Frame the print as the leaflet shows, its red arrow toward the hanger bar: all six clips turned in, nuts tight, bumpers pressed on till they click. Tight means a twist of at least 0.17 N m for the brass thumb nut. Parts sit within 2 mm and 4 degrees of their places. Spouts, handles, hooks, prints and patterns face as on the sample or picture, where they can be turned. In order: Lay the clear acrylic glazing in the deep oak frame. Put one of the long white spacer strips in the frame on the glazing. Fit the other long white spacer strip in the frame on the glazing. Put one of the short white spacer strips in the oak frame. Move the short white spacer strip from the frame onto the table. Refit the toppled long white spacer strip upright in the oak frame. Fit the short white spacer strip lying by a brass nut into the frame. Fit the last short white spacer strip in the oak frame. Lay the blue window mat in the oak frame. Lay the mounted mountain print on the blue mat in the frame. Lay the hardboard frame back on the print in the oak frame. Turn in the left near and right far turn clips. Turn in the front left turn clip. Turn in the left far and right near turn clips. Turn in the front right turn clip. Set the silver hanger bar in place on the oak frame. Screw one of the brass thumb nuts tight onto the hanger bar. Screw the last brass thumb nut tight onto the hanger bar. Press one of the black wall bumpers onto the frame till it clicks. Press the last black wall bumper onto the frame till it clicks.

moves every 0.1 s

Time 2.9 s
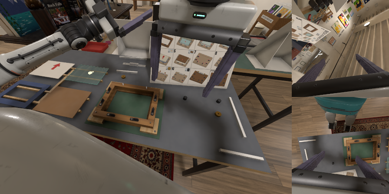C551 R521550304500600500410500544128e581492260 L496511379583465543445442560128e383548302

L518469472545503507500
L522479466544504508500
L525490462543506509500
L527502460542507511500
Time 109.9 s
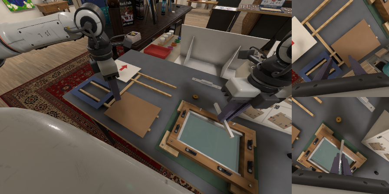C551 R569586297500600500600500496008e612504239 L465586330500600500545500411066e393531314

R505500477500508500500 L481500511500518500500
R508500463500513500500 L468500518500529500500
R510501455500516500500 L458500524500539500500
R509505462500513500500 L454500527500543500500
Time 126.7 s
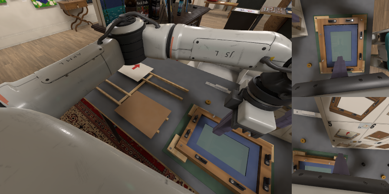C551 R611583291500600500579500438000e623509217 L558586286500600500447500415000e490525316

L501500499
hold
hold
L493500508500497499500
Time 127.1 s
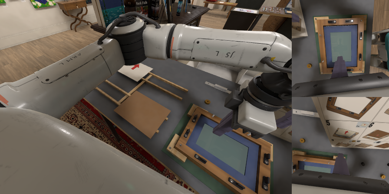C551 R611583291500600500579500438000e623509217 L558586286500600500447500415000e490525316

R499500501 L485500518499494498500
R491500507 L476500531498490497500
R481501515 L468500541498487497500
R468501526 L463500545498485497500
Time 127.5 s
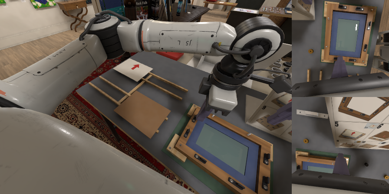C551 R606584296500600500578500438000e622509221 L546586301505600498462500407000e475527325

R458501534 L463500546498485496500
R453502538 L463500547499485496500
R452503539e473495546 L463500546499485496500
R452502539e469497545 L463500546499485496500
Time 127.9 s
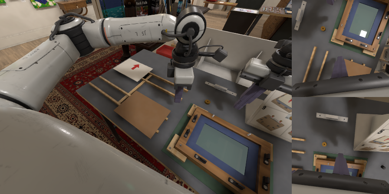C551 R585585312500600499578499438000e612506240 L530586322513599498485500401000e450529331

R451502539e466500543 L462500546499485496500
R451502539 L463501546500485496500
R452502538 L463500547501485496500
R455503537 L463500547501485496500
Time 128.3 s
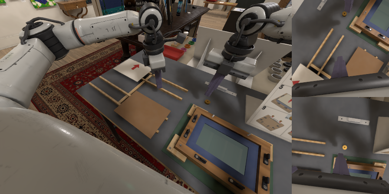C551 R563586330500600499578499438000e595508260 L513586343520598502508500400000e429532331

R459504533 L463500547501484496500
R471508523 L463500546501484496500
R484510513 L463500546501485496500
R495510506 L464500546502485496500
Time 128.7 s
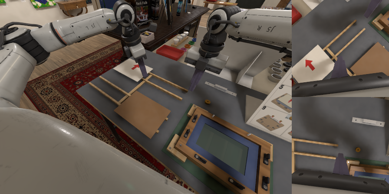C551 R552589339500600500579500438000e581513270 L497586364525596508532499405000e414534327

R499508502 L464500546502485496500
L463500547502485496500
R501501500 L463500547503485496500
L463501546503484497500
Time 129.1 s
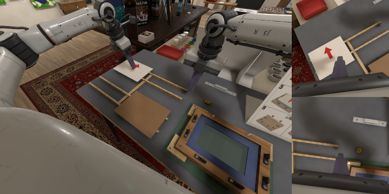C551 R552591339500600500579500438000e581514270 L480586384528594517553499415000e407535323

L463500546503484497500
L463500547504485497500
L463500546504485497500e500497501
L466501543504486497500
